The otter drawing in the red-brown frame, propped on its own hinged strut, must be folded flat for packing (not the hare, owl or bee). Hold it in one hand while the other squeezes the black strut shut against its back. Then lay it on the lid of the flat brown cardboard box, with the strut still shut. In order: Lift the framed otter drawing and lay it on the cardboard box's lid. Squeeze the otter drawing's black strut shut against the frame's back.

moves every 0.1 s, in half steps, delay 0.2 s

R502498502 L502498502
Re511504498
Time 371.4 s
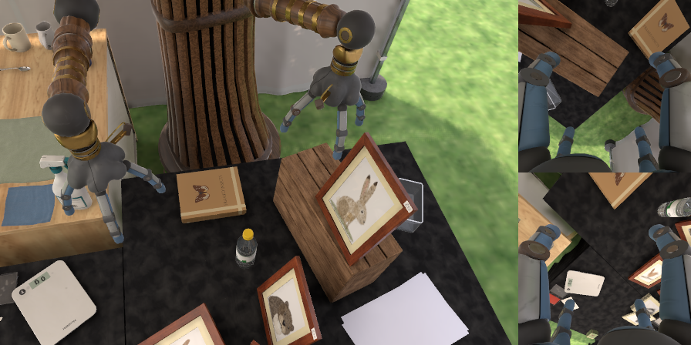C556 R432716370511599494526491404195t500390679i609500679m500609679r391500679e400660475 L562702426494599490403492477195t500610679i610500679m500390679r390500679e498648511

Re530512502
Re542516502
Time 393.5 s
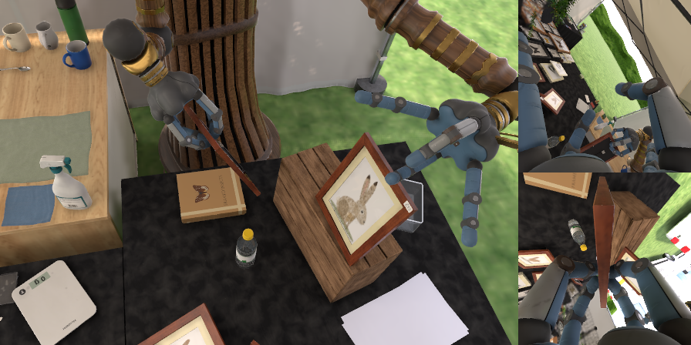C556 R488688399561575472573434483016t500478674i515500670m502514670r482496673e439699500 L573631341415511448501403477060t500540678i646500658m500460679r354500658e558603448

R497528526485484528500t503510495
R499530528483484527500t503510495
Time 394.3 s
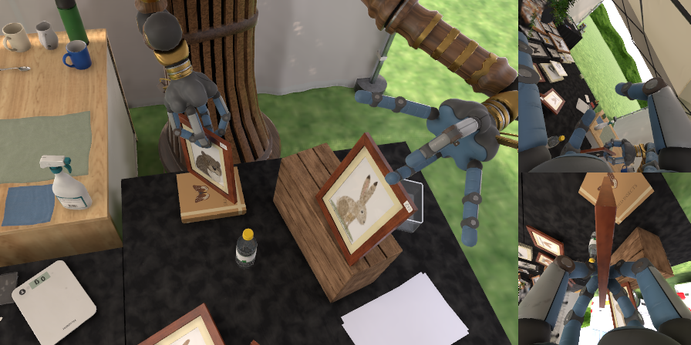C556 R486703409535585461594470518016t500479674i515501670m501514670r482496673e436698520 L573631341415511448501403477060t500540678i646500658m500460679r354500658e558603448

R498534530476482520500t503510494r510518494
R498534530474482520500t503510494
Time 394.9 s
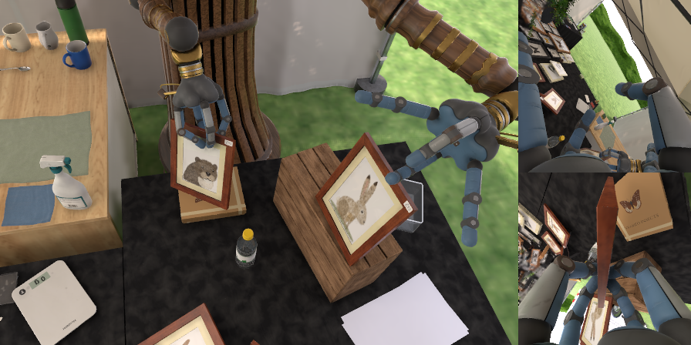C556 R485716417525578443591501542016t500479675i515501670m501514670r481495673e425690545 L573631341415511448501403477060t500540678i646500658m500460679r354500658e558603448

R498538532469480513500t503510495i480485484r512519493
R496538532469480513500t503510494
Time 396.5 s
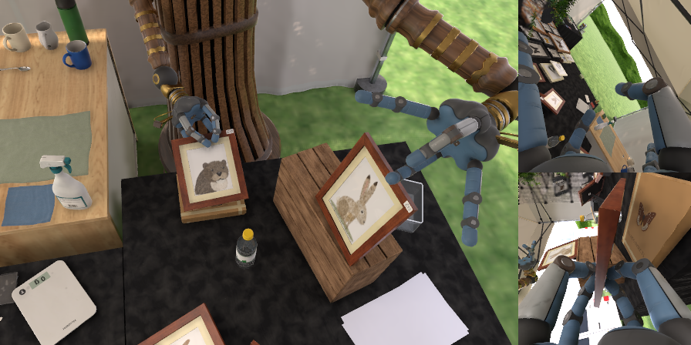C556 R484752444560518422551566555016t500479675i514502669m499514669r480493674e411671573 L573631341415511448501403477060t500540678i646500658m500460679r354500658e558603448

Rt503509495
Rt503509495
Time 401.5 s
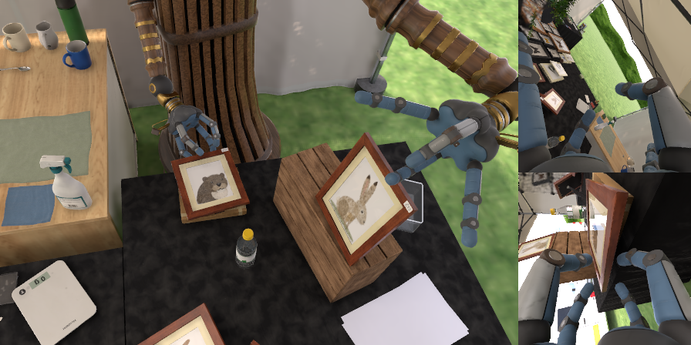C556 R477775456560529426542568560068t500456679i544500679m500544679r456500679e414674571 L573631341415511448501403477060t500540678i646500658m500460679r354500658e558603448

R474448550
R481448539
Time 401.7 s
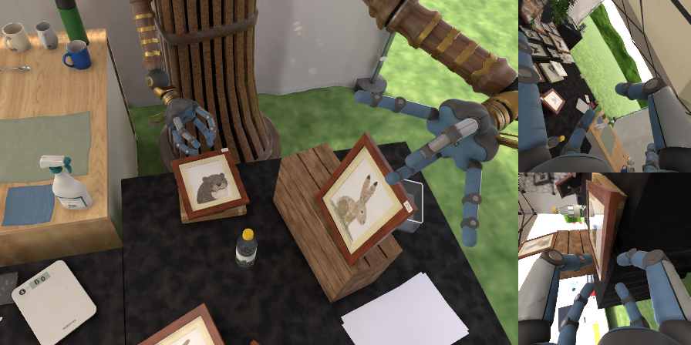C556 R474773463560529426542568560068t500456679i544500679m500544679r456500679e413670576 L573631341415511448501403477060t500540678i646500658m500460679r354500658e559603448

R489462524
R496482511
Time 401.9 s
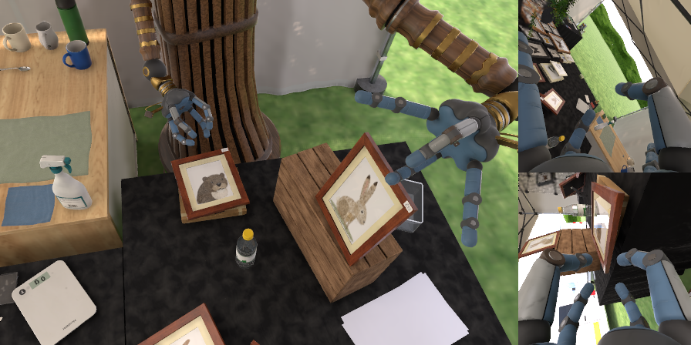C556 R471767468560529426542568561068t500456679i544500679m500544679r456500679e410664581 L573631341415511448501403477060t500540678i646500658m500460679r354500658e559603448

hold
hold
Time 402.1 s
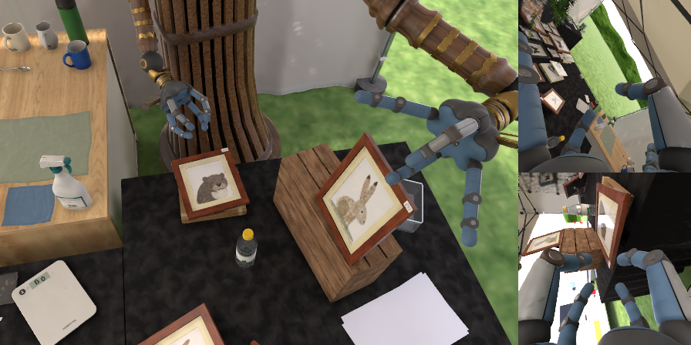C556 R470763471560529426542568561068t500456679i544500679m500544679r456500679e409660584 L573631341415511448501403477060t500540678i646500658m500460679r354500658e559603448

hold
hold
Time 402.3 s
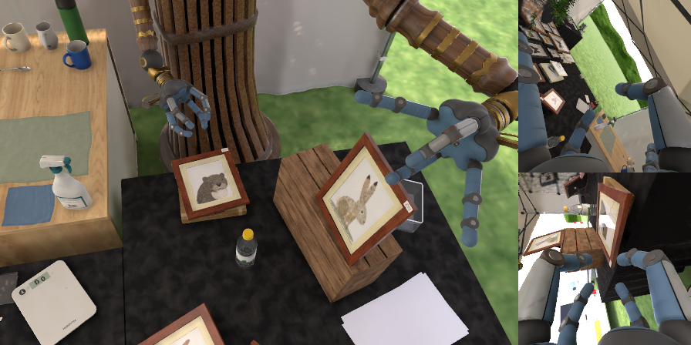C556 R470762472560529426542568560068t500456679i544500679m500544679r456500679e409659585 L573631341415511448501403477060t500540678i646500658m500460679r354500658e559603448

hold
hold
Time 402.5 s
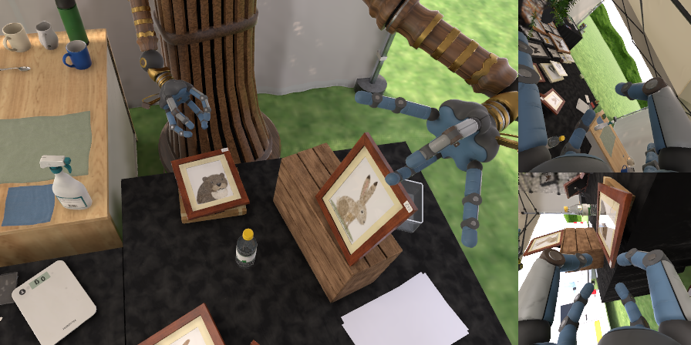C556 R470762471560529426542568560068t500456679i544500679m500544679r456500679e409659585 L573631341415511448501403477060t500540678i646500658m500460679r354500658e559603448

hold
hold
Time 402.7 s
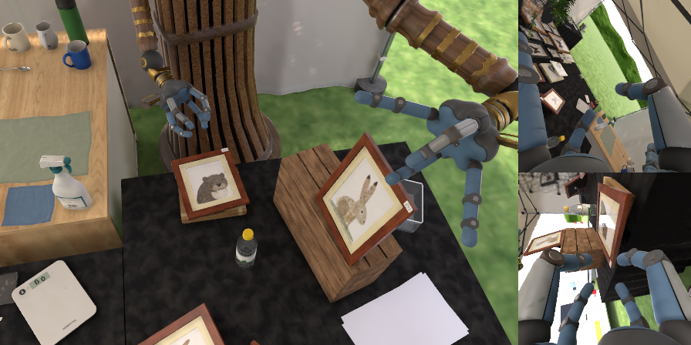C556 R469762471560529426542568560068t500456679i544500679m500544679r456500679e409660585 L573631341415511448501403477060t500540678i646500658m500460679r354500658e559603448

hold
hold
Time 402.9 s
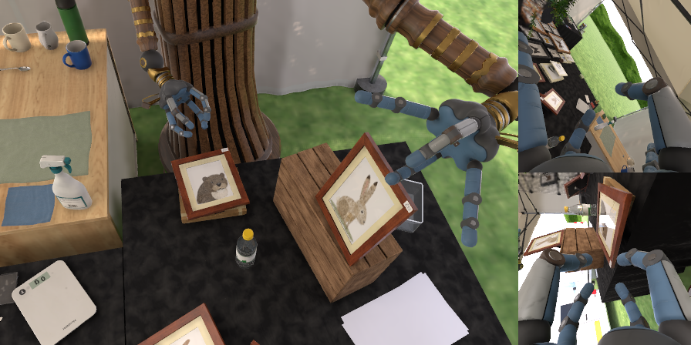C556 R469762471560528426542568560068t500456679i544500679m500544679r456500679e409660585 L573631341415511448501403477060t500540678i646500658m500460679r354500658e559603448

hold
hold
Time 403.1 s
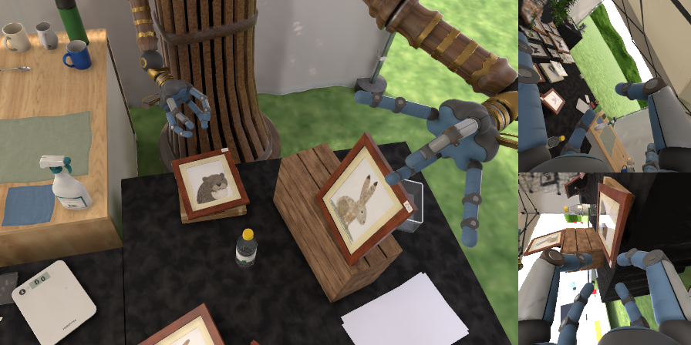C556 R470762471560528426542568560068t500456679i544500679m500544679r456500679e409660585 L573631341415511448501403477060t500540678i646500658m500460679r354500658e559603448

done
